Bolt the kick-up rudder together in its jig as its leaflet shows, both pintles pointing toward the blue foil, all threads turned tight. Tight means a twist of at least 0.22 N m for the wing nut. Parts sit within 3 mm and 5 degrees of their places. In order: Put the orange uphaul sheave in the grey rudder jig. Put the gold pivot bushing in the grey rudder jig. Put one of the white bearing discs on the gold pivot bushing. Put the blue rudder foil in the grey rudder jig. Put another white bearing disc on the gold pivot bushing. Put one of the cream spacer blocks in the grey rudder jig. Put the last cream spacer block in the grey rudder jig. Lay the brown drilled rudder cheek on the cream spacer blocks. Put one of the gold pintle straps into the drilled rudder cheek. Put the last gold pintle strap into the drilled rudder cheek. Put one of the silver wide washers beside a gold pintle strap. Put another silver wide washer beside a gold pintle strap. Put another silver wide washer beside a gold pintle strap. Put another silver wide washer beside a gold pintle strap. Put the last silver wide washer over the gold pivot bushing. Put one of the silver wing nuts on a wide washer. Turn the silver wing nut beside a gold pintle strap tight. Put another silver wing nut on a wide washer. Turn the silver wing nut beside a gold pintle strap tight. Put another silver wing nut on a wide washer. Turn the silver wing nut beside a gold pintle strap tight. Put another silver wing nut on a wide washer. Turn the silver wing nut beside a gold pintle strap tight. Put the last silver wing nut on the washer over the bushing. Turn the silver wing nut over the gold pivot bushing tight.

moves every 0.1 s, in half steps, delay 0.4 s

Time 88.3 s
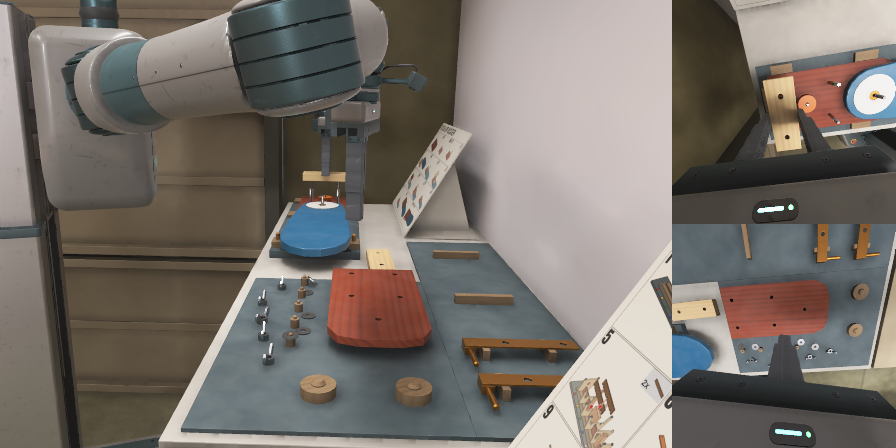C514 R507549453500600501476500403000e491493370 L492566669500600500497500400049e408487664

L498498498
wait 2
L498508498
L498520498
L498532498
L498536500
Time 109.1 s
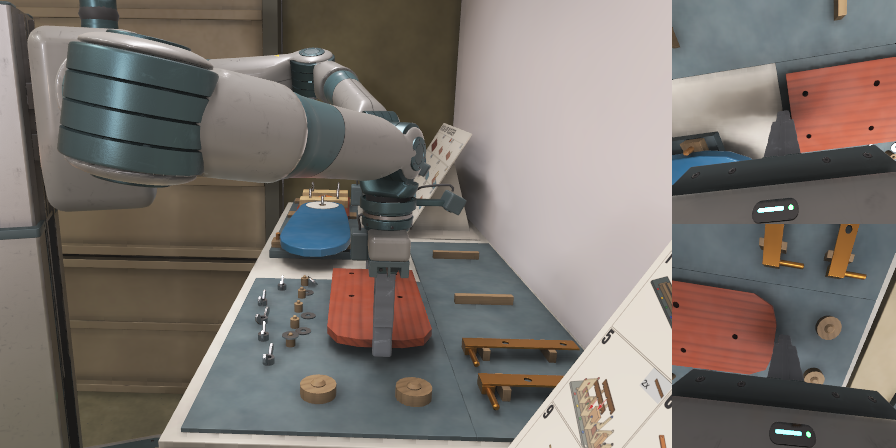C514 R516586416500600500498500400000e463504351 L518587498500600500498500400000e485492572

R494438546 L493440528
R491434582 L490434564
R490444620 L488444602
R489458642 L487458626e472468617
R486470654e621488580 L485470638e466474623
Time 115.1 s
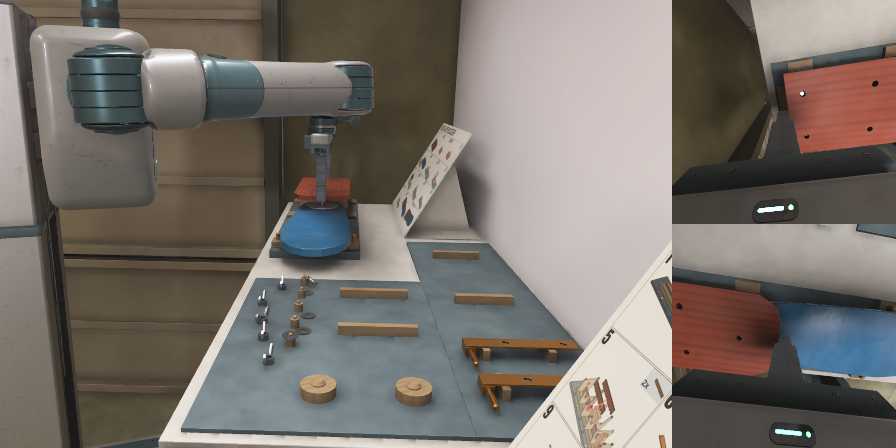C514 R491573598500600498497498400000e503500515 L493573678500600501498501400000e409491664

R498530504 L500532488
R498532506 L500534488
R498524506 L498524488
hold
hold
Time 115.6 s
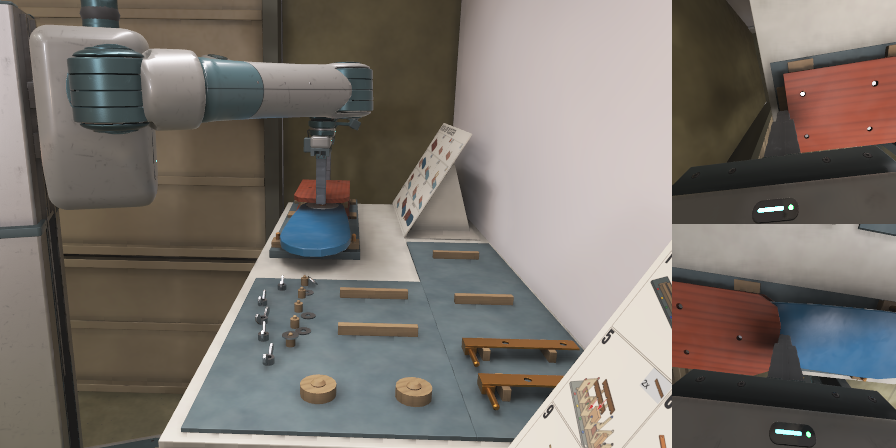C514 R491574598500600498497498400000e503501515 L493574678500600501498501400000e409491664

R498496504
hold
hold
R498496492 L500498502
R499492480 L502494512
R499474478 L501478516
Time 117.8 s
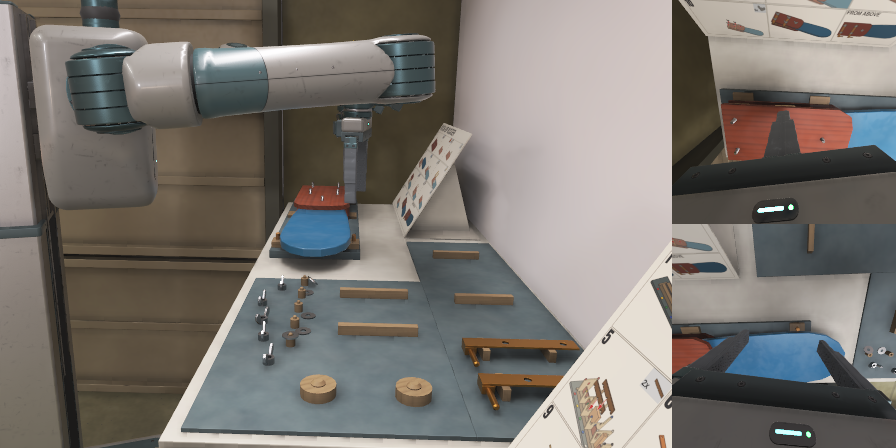C514 R513560551500600501479501402128e524493469 L510566639500600500519500402000e426484656

R565474362498516500500 L507496476
R565474362500516502500
R563474362500516500500
R561474366500516500500 L498498498
R556476376498514500500
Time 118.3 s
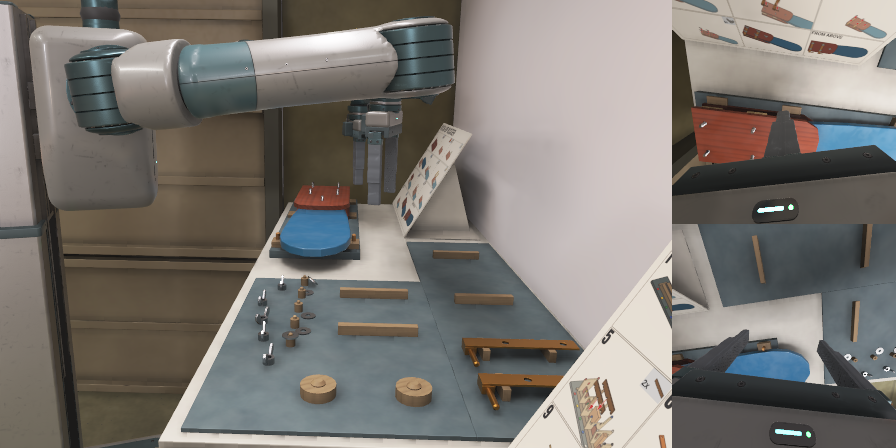C514 R526555525500600500468501405128e525490442 L516565623499600500525500403000e436482650

R546480400498512500500e477494425
R535486425498510500500
R520490455
hold
R502496490
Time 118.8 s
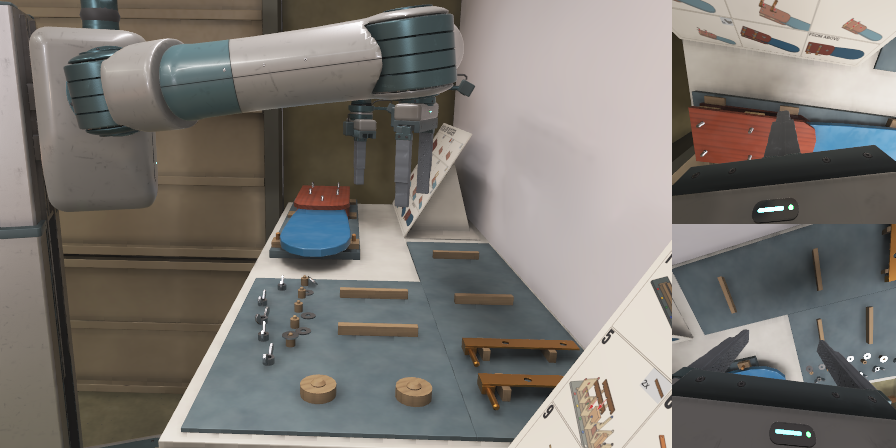C514 R538551500500600501459501409128e521490418 L516565623499600499526499403000e436482650

R500498496
hold
hold
hold
hold
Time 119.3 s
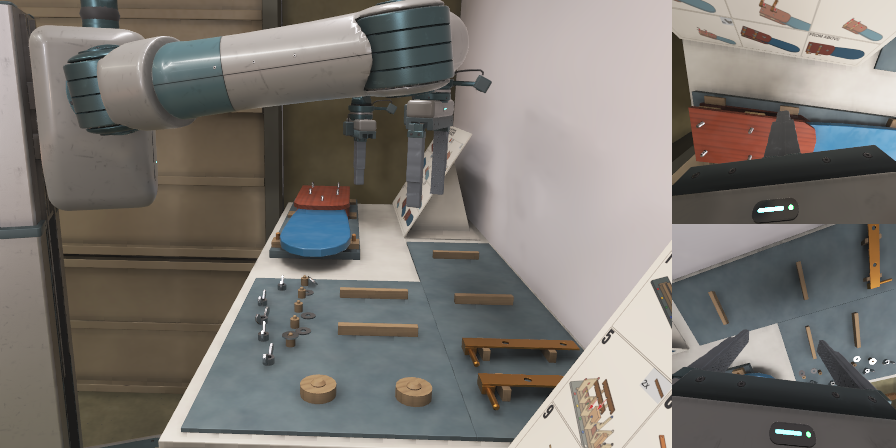C514 R541549493500600500456500410128e518489411 L516565623499600499526499403000e436482650

B500499498
B500495489
B500490477
B500485464
B499480452
B499475442
B499472434
B499469427
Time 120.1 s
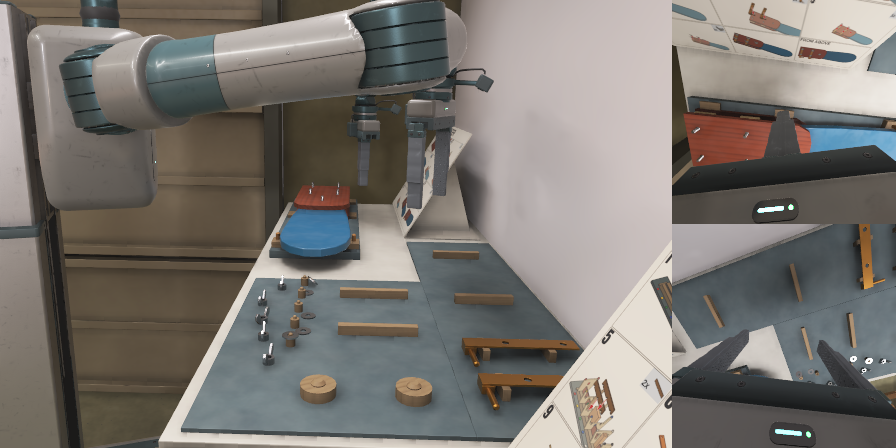C514 R541549487500600499453500412128e516489405 L520565618500600499523499403000e441482646

B498468421
B498466418
B497466418
L496496500500500498500 B498466419
B498468423
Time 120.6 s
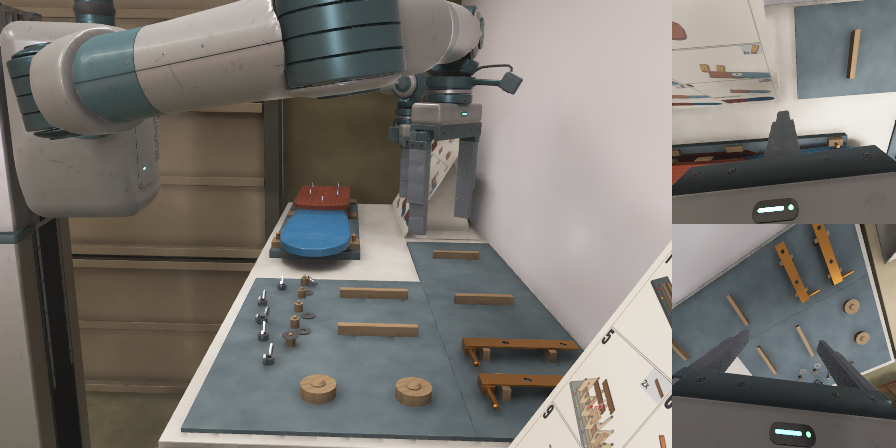C514 R539549440500600500435500424128e496489366 L545565573499600499502499400000e474482618

B499471429
B498474437
B499478446
B499482456
B500487468
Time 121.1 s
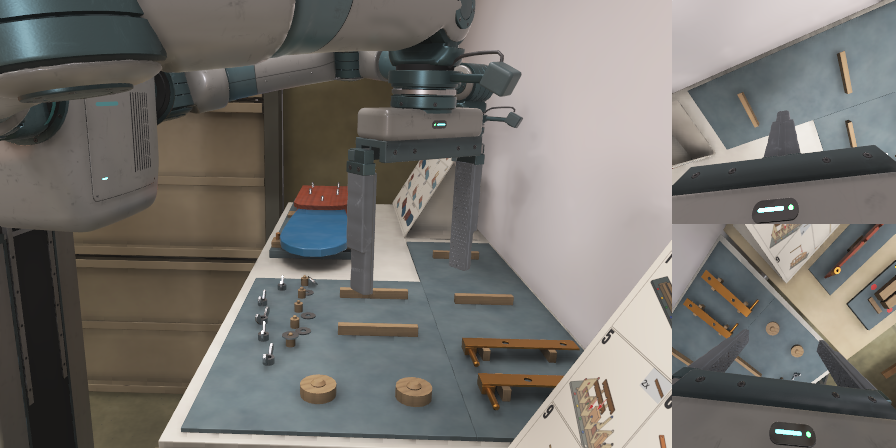C514 R521549386500600500418500443128e457489322 L562565513499600500476499403000e508482570

B500492481
hold
hold
hold
hold
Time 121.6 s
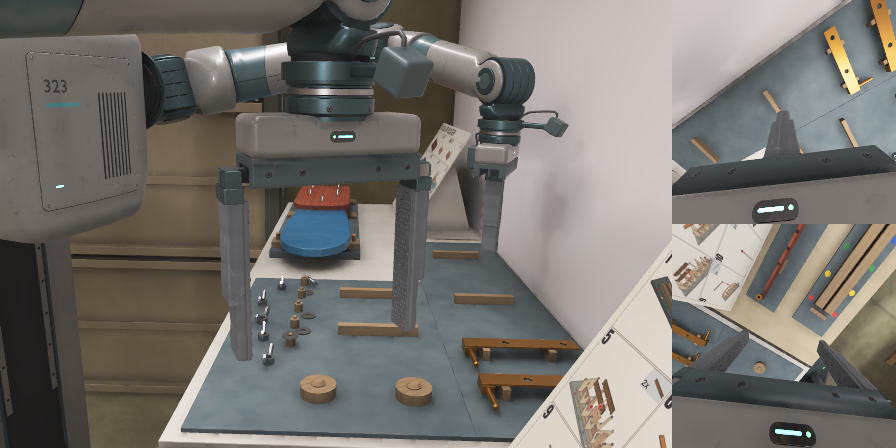C514 R498549348500600501408500461128e427489302 L564565463500600500456500410000e521482536

hold
L499504480500494500535
L501514460500486500500
L503526428500476500500
L506536402500466500500
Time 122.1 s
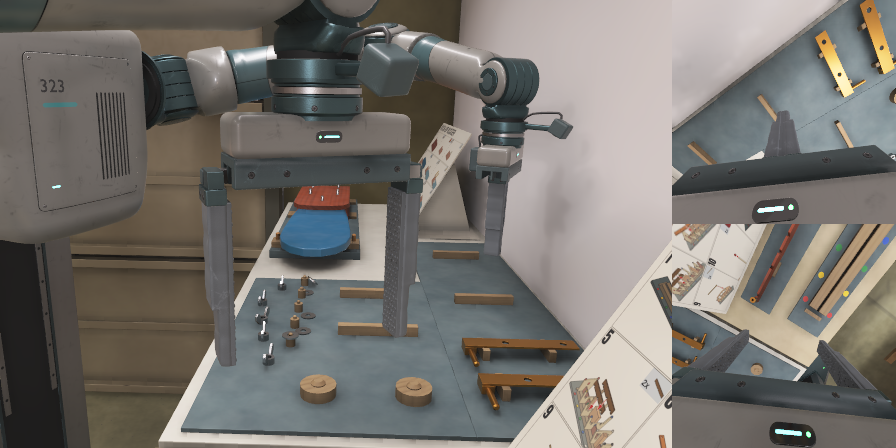C514 R497549347500600500407500462128e425489300 L564565461499600499455499410000e522482534

L506544382500460498500e524524377
L507548372500456498500e521528365
L507548372500458498500e515530360
L506544382500460498500
L505536404500468498500
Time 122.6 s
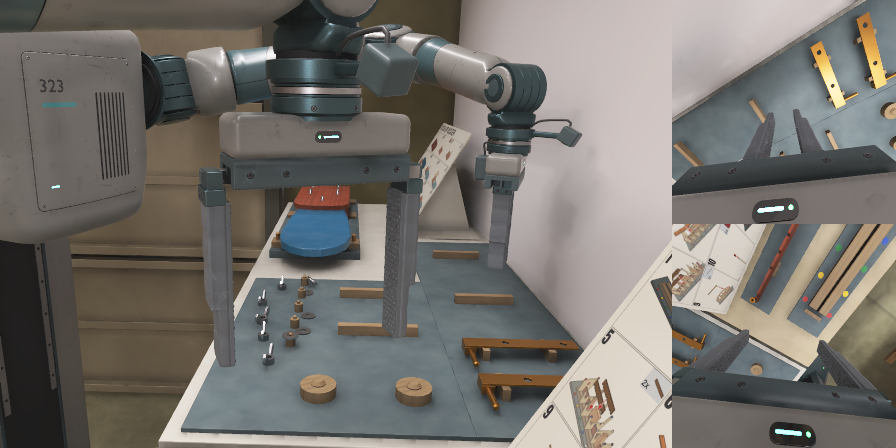C514 R497549346500600500407500462128e425489300 L565568453499600500465499406035e524484526

L503526428500476498500
L500514458
L499506478498492498500
hold
hold
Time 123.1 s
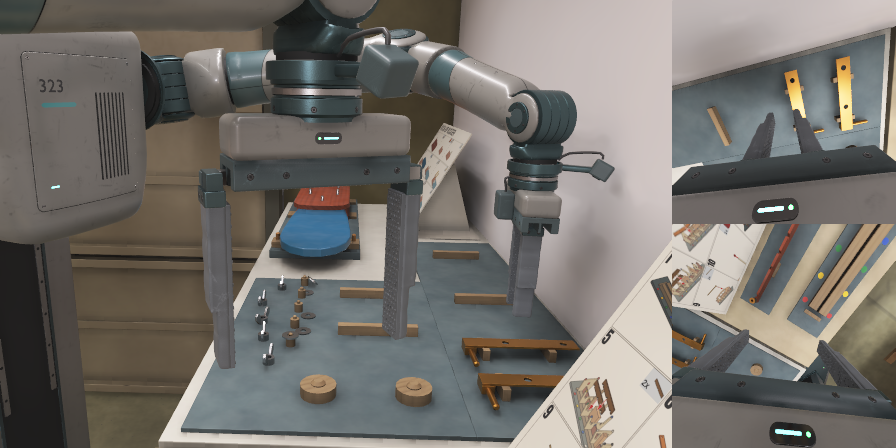C514 R497549346500600500407500462128e425489300 L566577430499600501491500400035e527489502

hold
hold
L498514498
L498530496500498502500
L498542496
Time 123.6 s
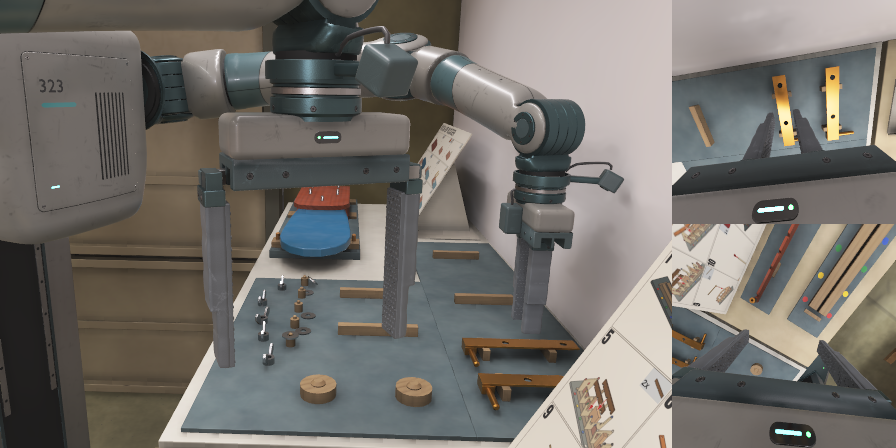C514 R496549346500600500407500462128e425489300 L567579424500600500498500400035e527491497

L500544498
L498532500
hold
hold
hold
hold
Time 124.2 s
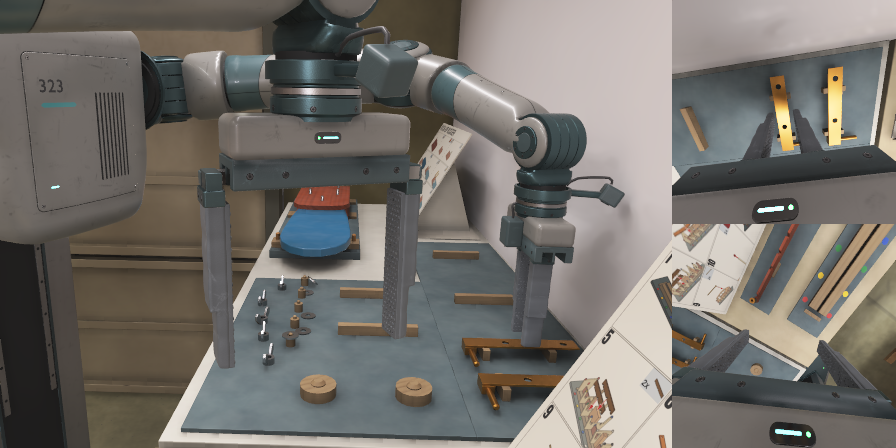C514 R497549346500600500407500462128e425489300 L567584423499600500498500400035e527494495

L498498502500500500465
hold
hold
hold
L498494502
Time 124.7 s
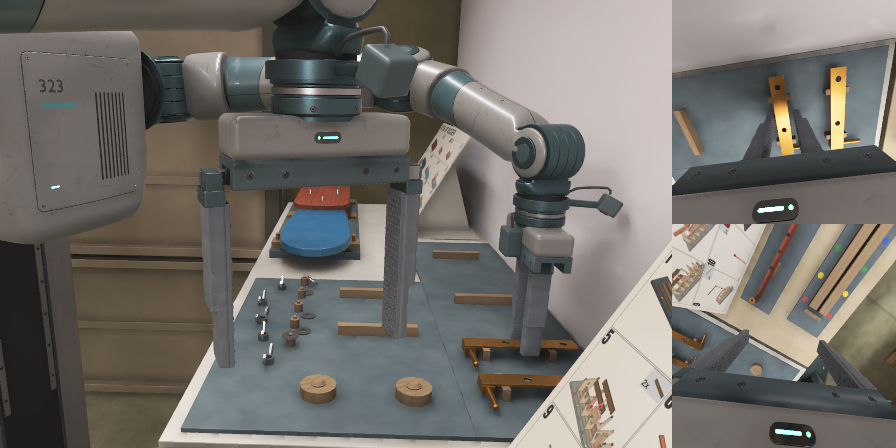C514 R496549346500600500407500462128e425489300 L567587423499600500498500400035e527496495

L498476502
L498452506e498472500
L491428526
L480418555
L469428591
L460446621
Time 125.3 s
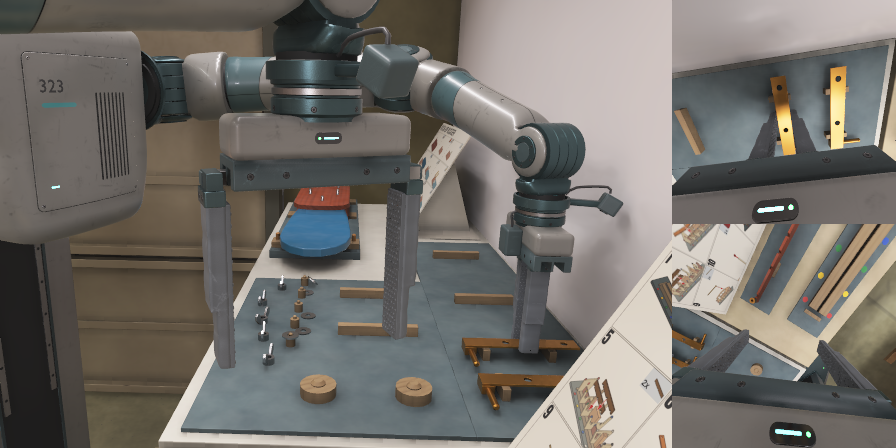C514 R497549346500600500407500462128e425489300 L567586423499600500498500400025e527495495

L453464638e487468640
L451476646e479474645
L449482648e471480647
L447484650e465488645
L447484650e459494641
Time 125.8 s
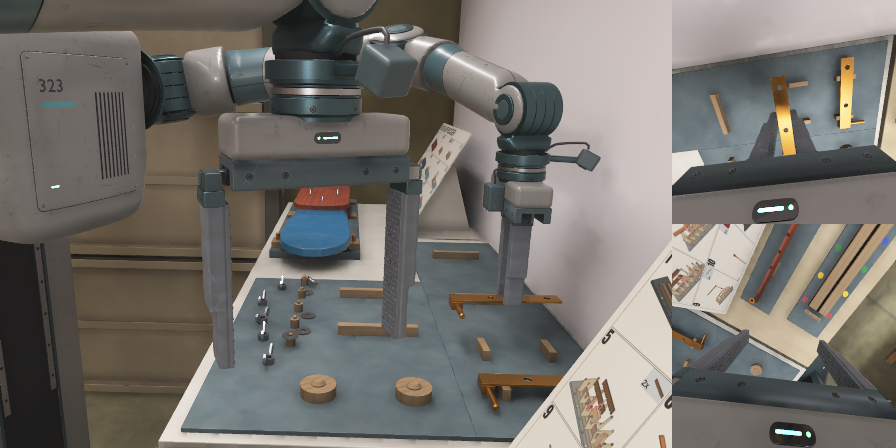C514 R496549346500600500407500462128e425489300 L562573436500600500498500400025e527486508

L447484650e451498640
L447486650e443504640
L449486648e435508640
L449486648e429514634
L447488648e421520631
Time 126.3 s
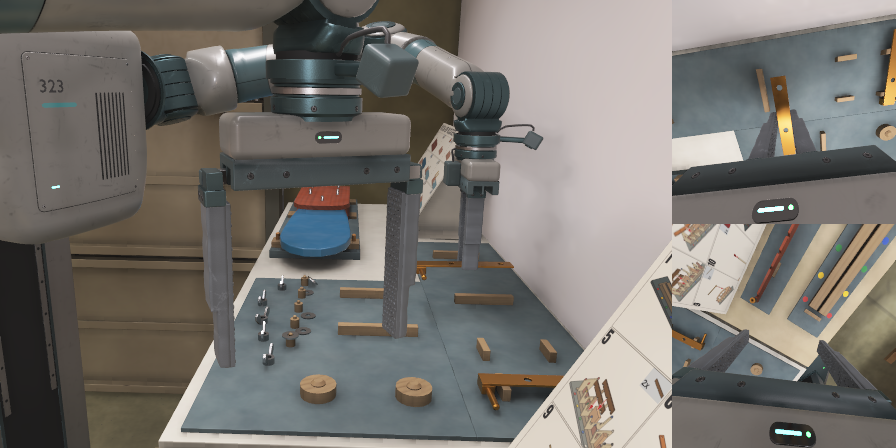C514 R497549346500600500407500462128e425489300 L553570464500600500498500400025e521481537

L447488648e413524629
L447490648
L447490648
L447492648
L449492648
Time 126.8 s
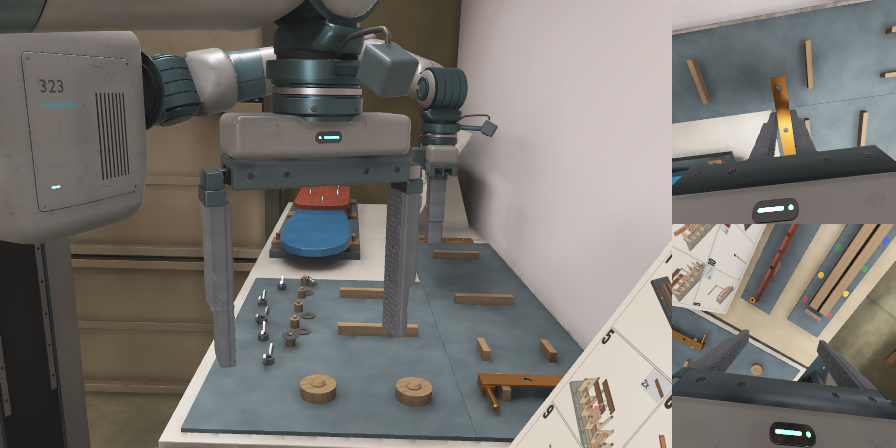C514 R497549346500600500407500462128e425489300 L544568492500600499498499400025e508483565

L449494648
L449494650
L447496650
L447494650
L447496648
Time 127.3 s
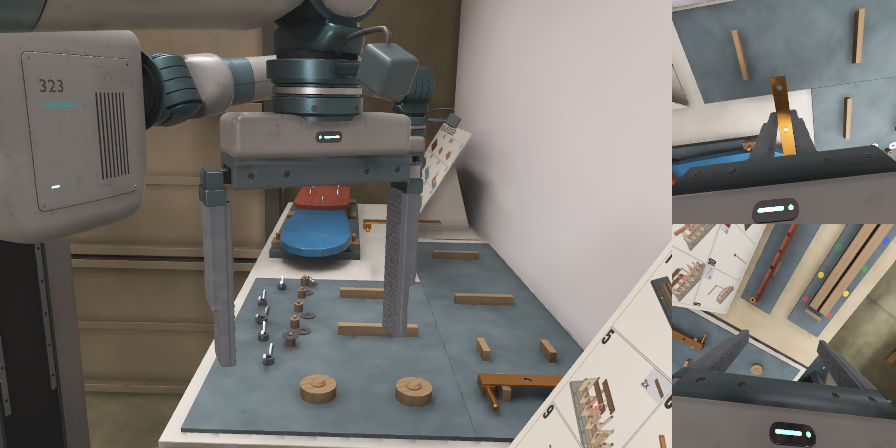C514 R497549347500600500407500462128e425489300 L534566520500600499498499400025e488491588

L447496648502500500500e378582548
L447498648
L447498648
L447500648e395550522
L447500648e397520520
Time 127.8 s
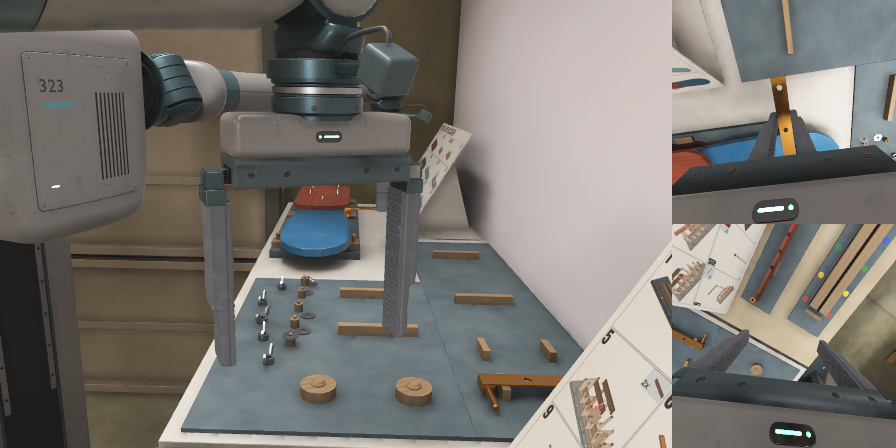C514 R497549347500600500407500462128e425489300 L525566548500600499498499400025e464505604

L447498650e397488520
L447498652e401466518
L447496652e407458515
L449496650502502500500e416458511
L449496650e432474506
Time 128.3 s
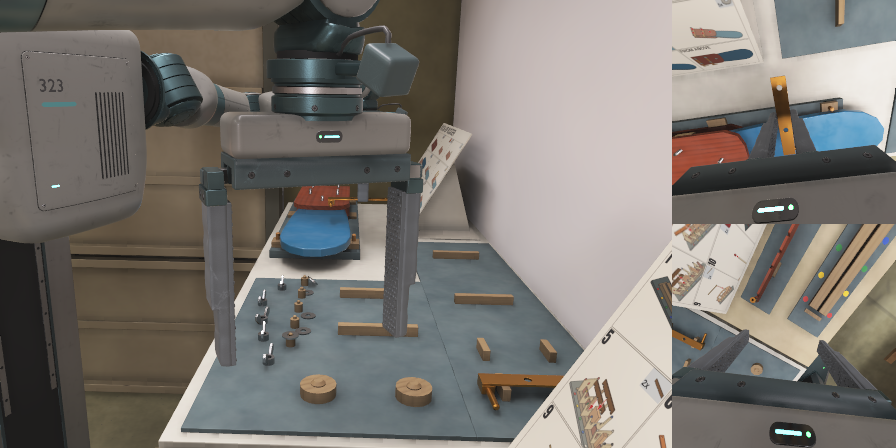C514 R497549347500600500407500462128e425489300 L516566576500600499498499400025e442517610

L449498650
L449498650
L449500650
L449500650e468500499
L447500650
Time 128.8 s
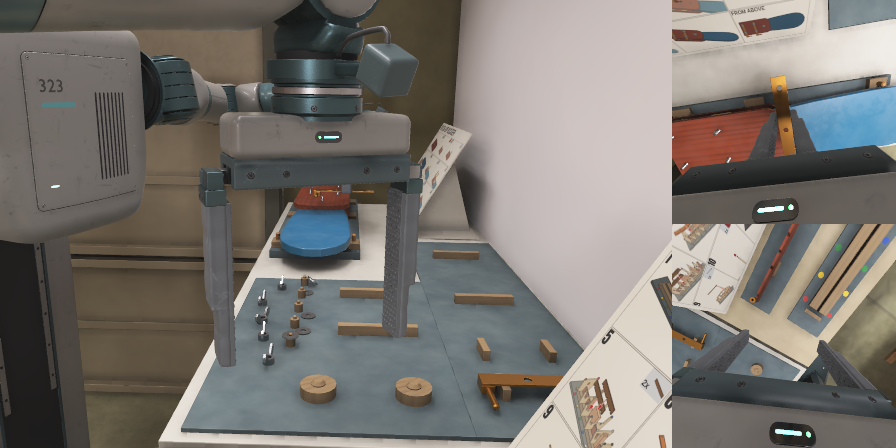C514 R497549347500600500407500462128e425489301 L506566604500600499497499400025e424512613

L447500648
L449500638
L453502626
L462500605
L469500583
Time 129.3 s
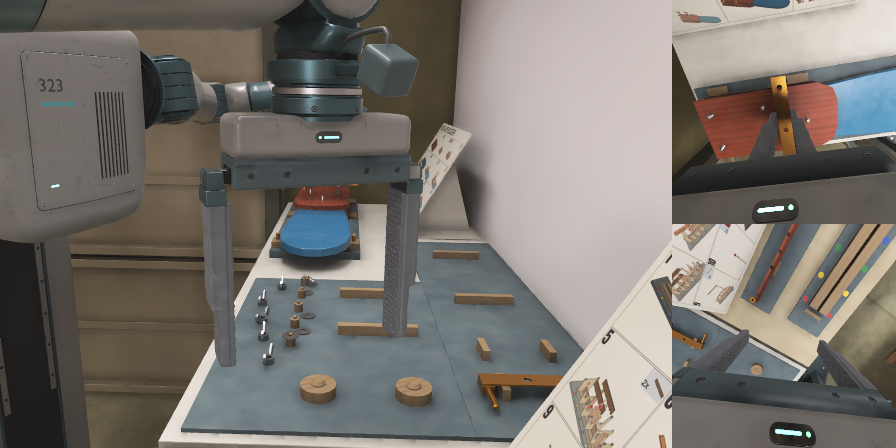C514 R497549347500600500407500462128e425489301 L498567630500600499497499400025e415511613

L480498553
hold
hold
hold
hold
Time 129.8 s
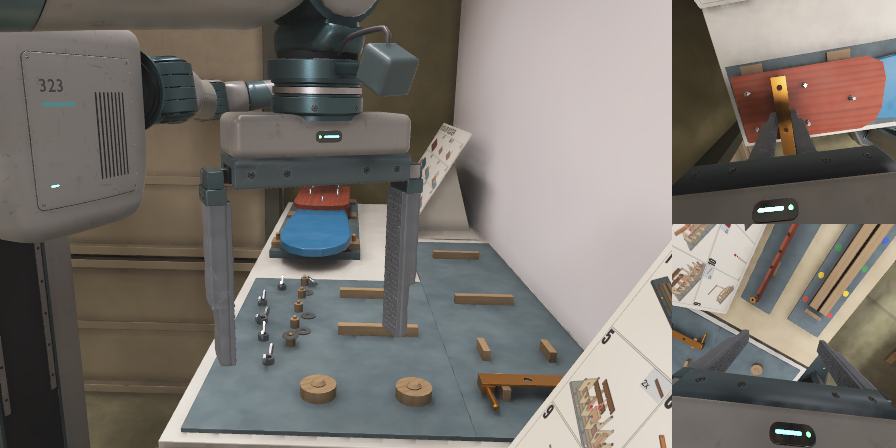C514 R497549347500600500407500462128e425489301 L489568654500600499497499400025e415509613

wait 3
L498496496
hold
hold
L498496498
hold
hold
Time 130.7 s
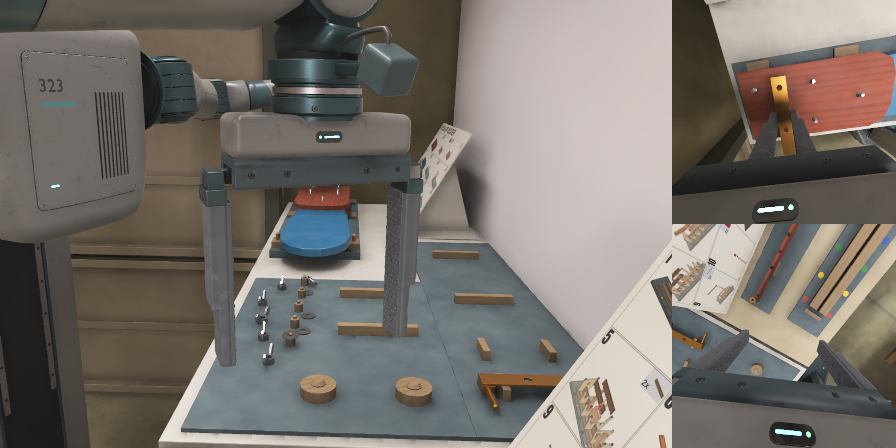C514 R497549347500600500407500462128e425489301 L489568656500600500497500400025e416509613

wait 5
L497496516e516506501
L497498534
L498498554500498500500
L498500564
L498504560
L496506548
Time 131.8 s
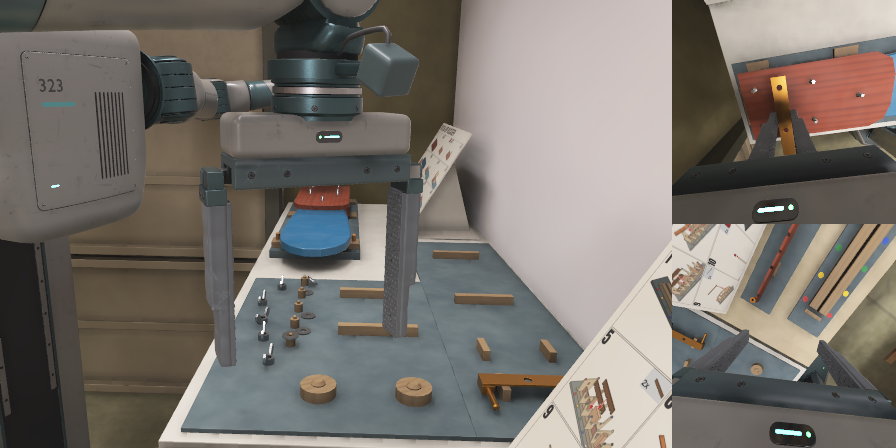C514 R497549347500600500407500462128e425489301 L489568657500600500497500400025e416509613

L497512532
L497516516
L498518506
L498518502
L496512500
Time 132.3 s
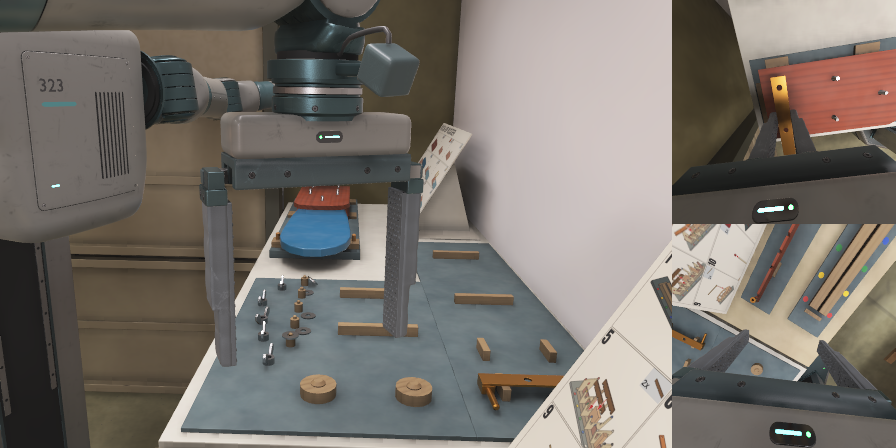C514 R497549347500600500407500462128e425489301 L489569667500600499498499400025e424508613

hold
hold
hold
hold
L498504498
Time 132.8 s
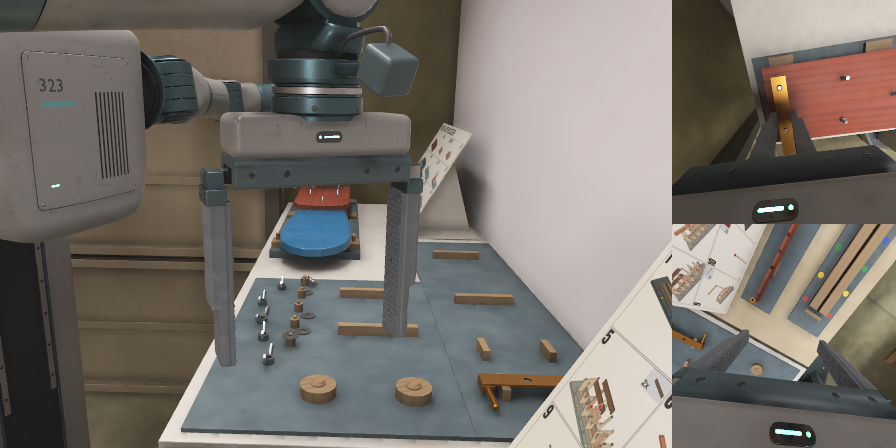C514 R497549347500600500407500462128e425489300 L489573669500600500498500400025e425509613

L498510498
L498514498
L498514500
hold
hold
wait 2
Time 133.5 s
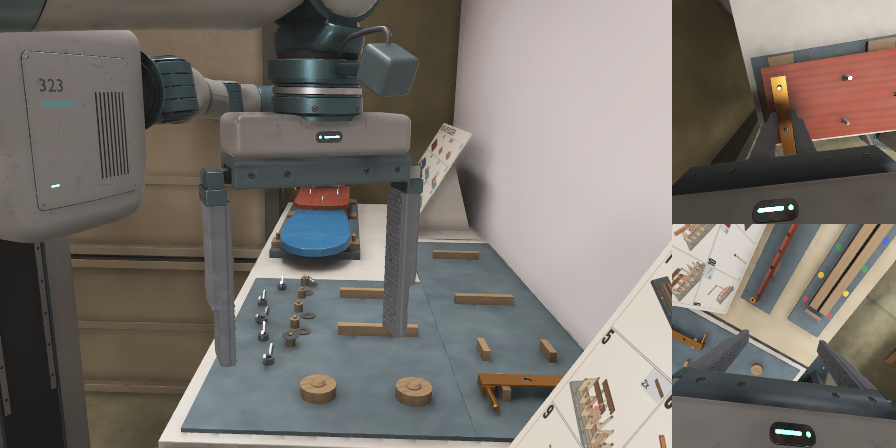C514 R497549347500600500407500462128e425489300 L489575669500600500498500400025e425510613

L498500498500500500512
hold
hold
hold
L498488500
L498468500
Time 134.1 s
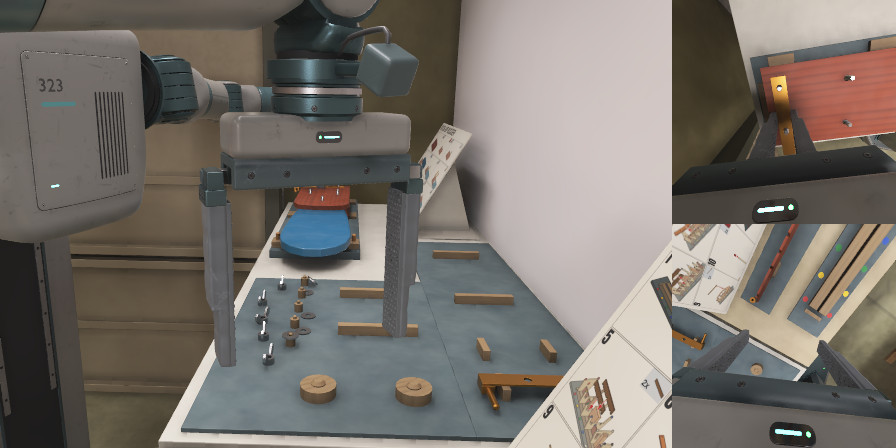C514 R497549347500600500407500462128e425489301 L489576669500600500498500400025e425510613

L503446484
L510430454
L519436419
L528456387
L535478365e468514499
L537494355
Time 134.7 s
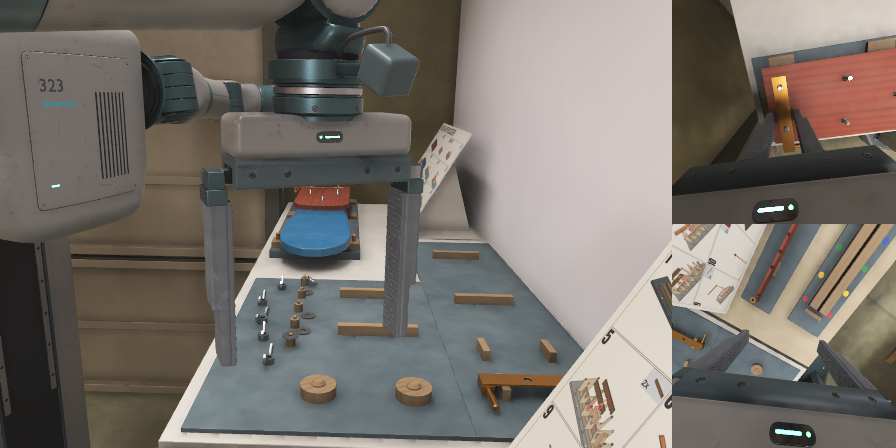C514 R497549347500600500407500462128e425489301 L489573669500600500498500400037e425509613

L539502349
L539506347
L539506347e510508500
L539506347e520508501
L539508347e528510499
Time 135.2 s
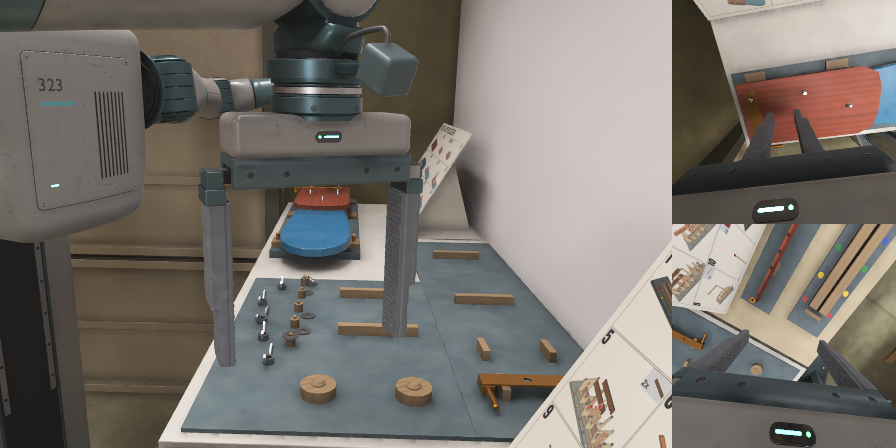C514 R497549346500600500407500462128e425489301 L495565649500600501498501400037e418509613

L539508347e540504499
L539508347e546500500
L539508347e560494498
L539506347e568496496
L542506345
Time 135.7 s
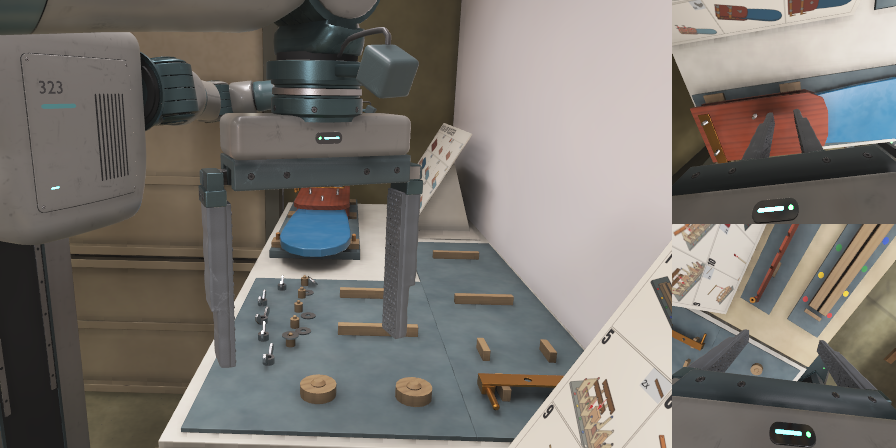C514 R497549347500600500407500462128e425489301 L503566621500600501498501400037e419511613

L539508347
L539506347
L539506349
L539506349
L539506349
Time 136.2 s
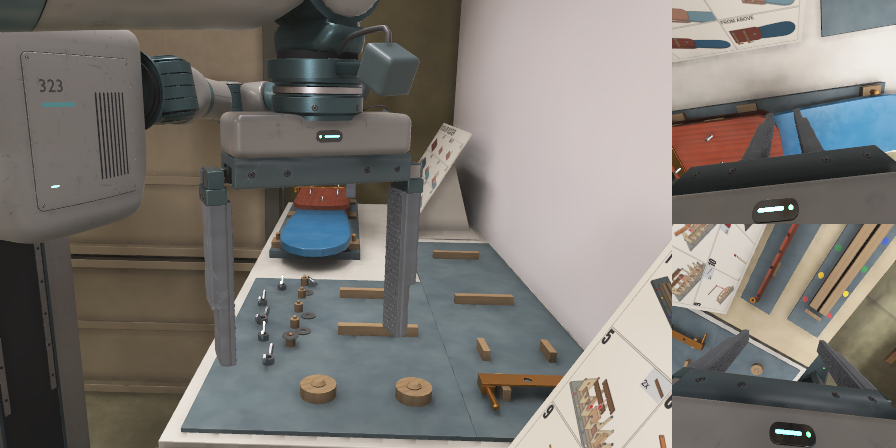C514 R497549347500600500407500462128e425489301 L510568596500600501498501400037e429510613

L539506349
L539506349
L537506349
L539506349
L537506349
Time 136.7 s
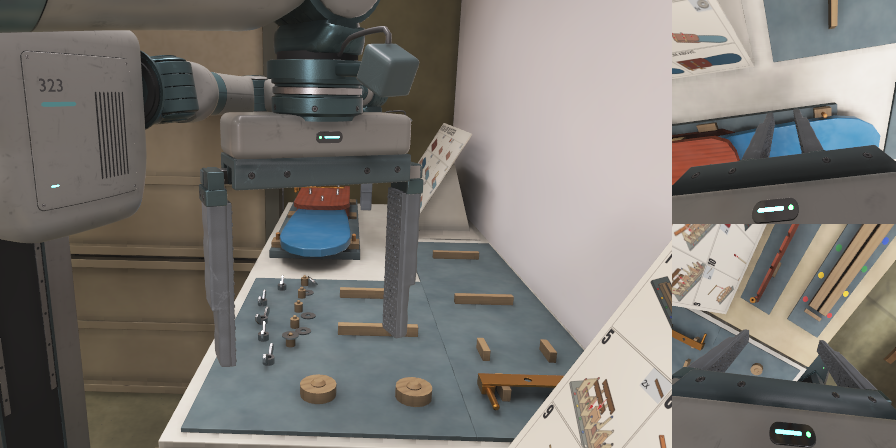C514 R497549347500600500407500462128e425489301 L518570567500600501498501400037e447506610

Re500502500 L539506347e633478421
L539506347
L539506349
L539504349
L537506351
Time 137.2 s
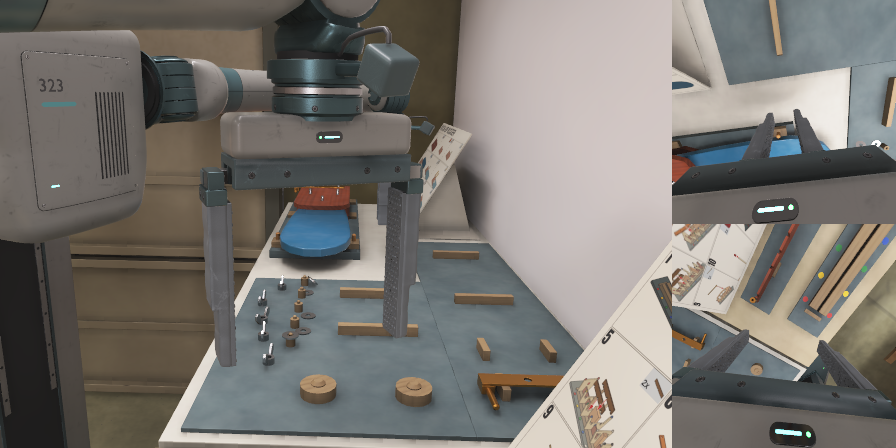C514 R497549347500600500407500462128e425489301 L527571536500600501498500400037e472502600

L539506349
L539506349e605490374
L539506349e597490369
L539506349e589494365
L539506349e579494365
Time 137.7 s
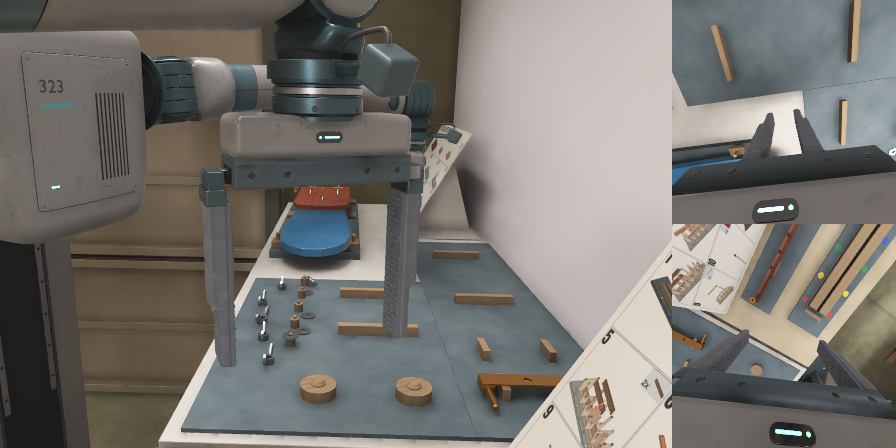C514 R497549346500600500407500462128e425489301 L535573507499600500498500400037e496499582

L539506351
L539508351
L539506351
L537506349
L539506349
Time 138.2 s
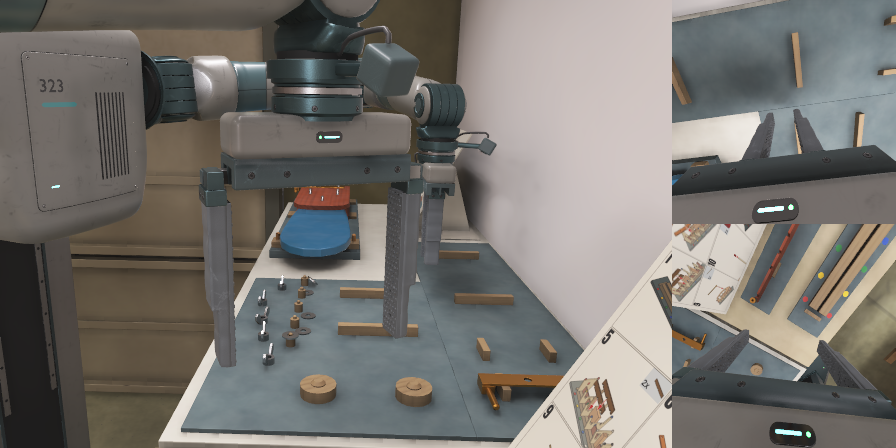C514 R497549346500600500407500462128e425489301 L542574482499600500498500400037e514497558

L539506349e532508343
L539506351
L539506351
L539506353
L541506351
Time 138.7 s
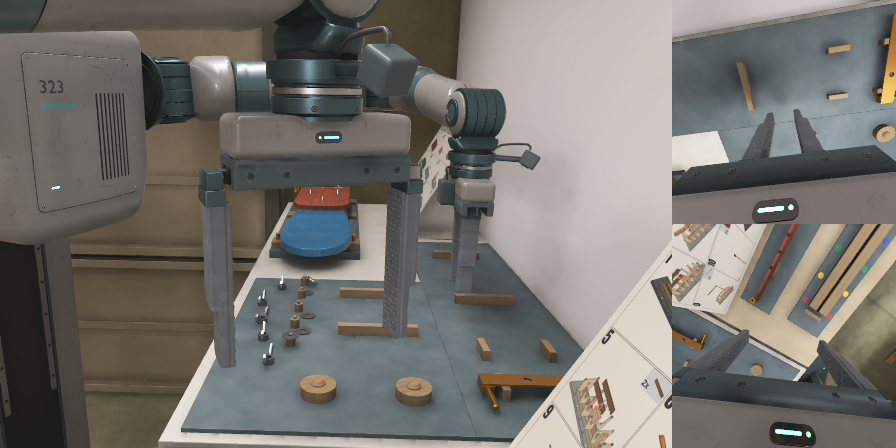C514 R497549346500600500407500462128e425489301 L551576451499600501498500400037e525498531

L539506359
L535506369
L530504389e473516355
L525502409e470510375
L518502437
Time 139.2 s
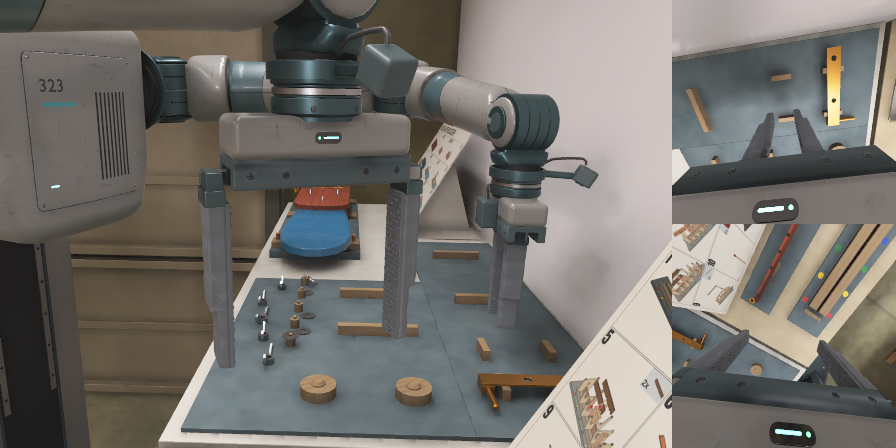C514 R497549346500600500407500462128e425488300 L559578422499600500498500400037e528500500

L511500462
hold
hold
L500498502
hold
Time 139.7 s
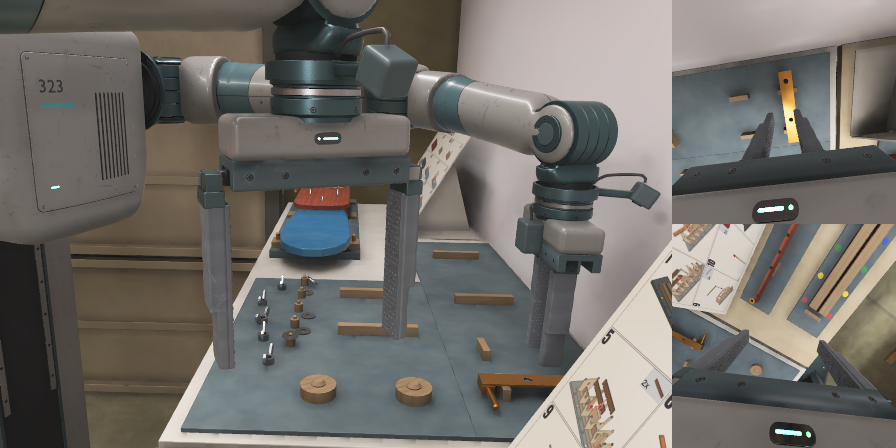C514 R496550346500600500407500462128e425489300 L565579401499600500498500400037e523503474

hold
hold
hold
L498496506
hold
L498498506
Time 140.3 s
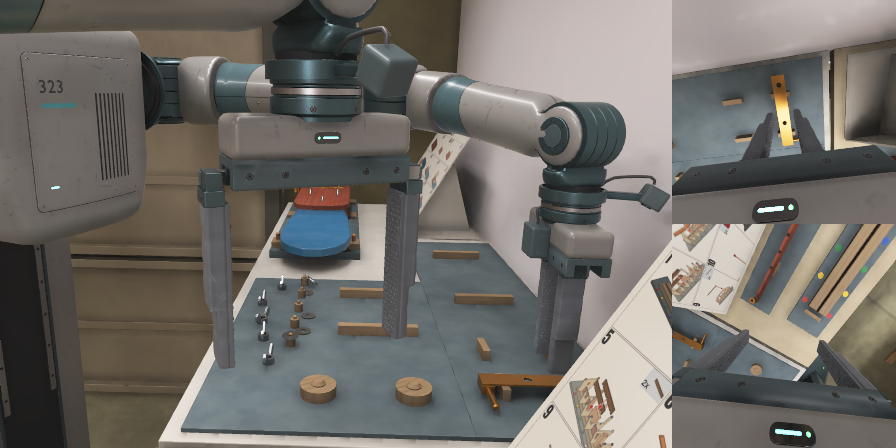C514 R496549346500600500407500462128e425489300 L566579398500600500498500400037e522503472

hold
L500498504
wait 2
L498514504
L500530504
L500542504
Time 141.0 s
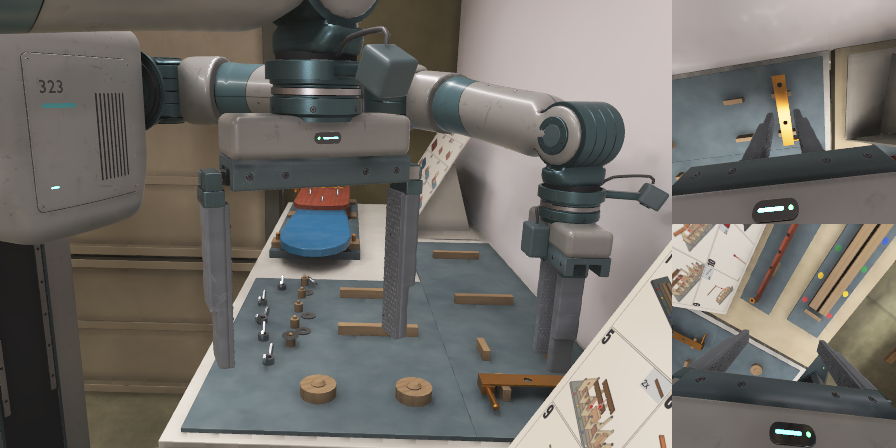C514 R496549346500600500407500462128e425489300 L566579399500600500498500400037e522503472

L500542502
L498530502
hold
hold
hold
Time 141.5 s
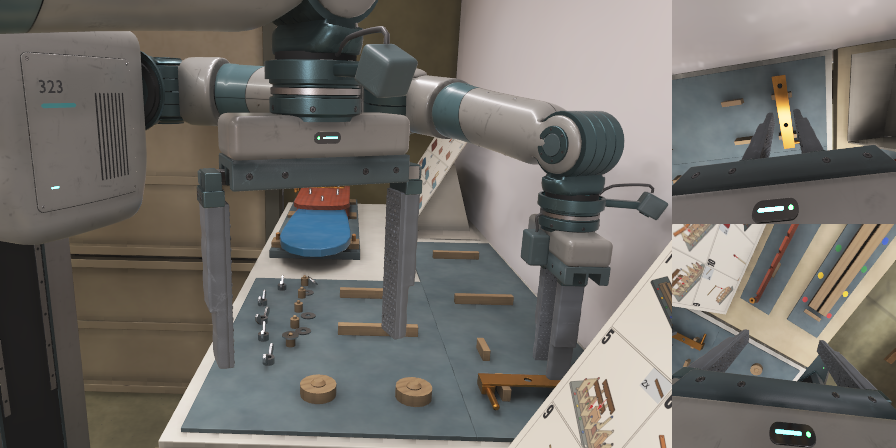C514 R496549346500600500407500462128e425489300 L566583399500600500498500400037e522505472

hold
L498498502500500500464
hold
hold
hold
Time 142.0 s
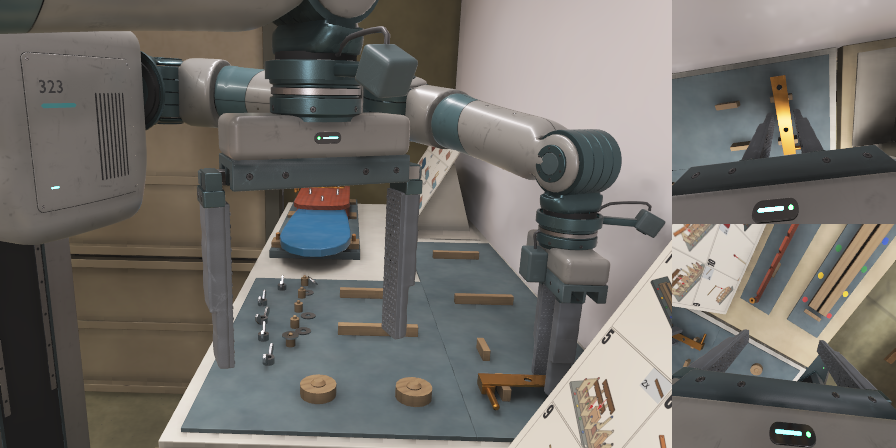C514 R496549346500600500407500462128e425489300 L566587399500600500498500400037e522507472

L498494502
L498474502
L498452508
L497426532500502500500
L494416564500504500500e519448571
L492424602500506502500
R498498502 L487442632500510502500
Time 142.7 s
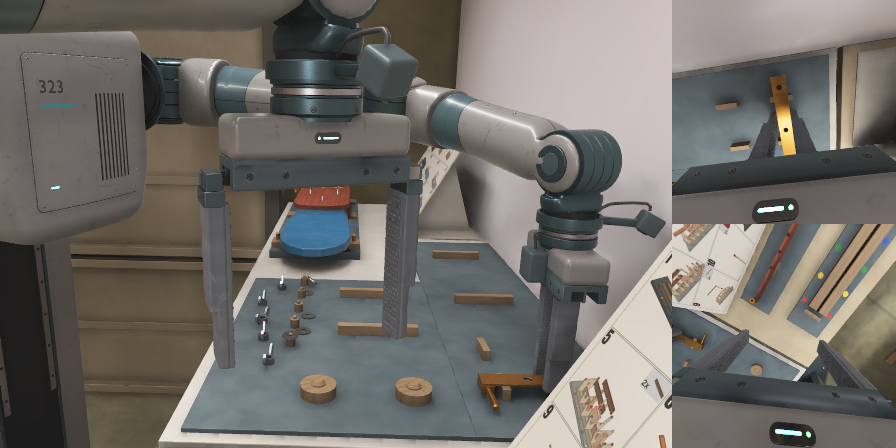C514 R497549346500600500407500462128e425489300 L566586399500600500498500400025e522507471

R497498486500506500500 L487462650500510502500
R495498464500512500500 L484472658500510502500e514484657
R492498432500522500500 L484476660500510502500e504482654
R487498405500528500500 L484478660500510502500
R484498385500534500500 L484480662500510502500
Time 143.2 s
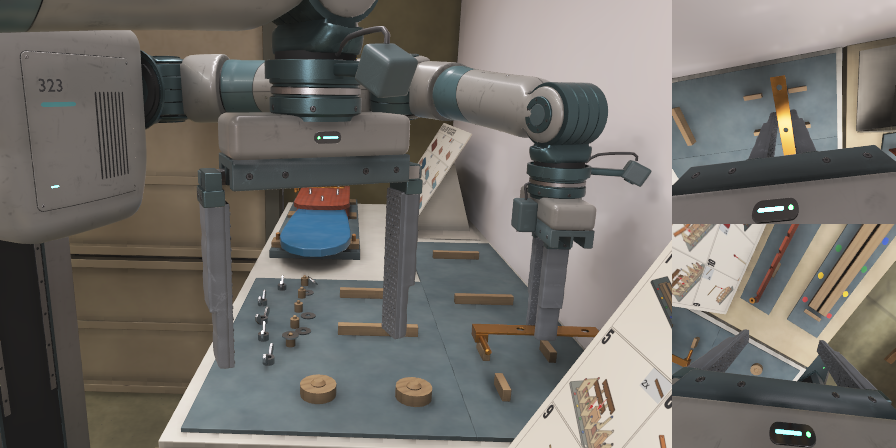C514 R496549346500600500407500462128e425488300 L565573410500600500495500400025e526498486

R485498373500538500500 L484480662500510502500
R483498367498540500500 L484480662502510502500
R483498365498542500500 L484482662502510502500e465492635
R483498373498540500500 L484482662502510502500
R484498383498536500500 L484482662500510502500
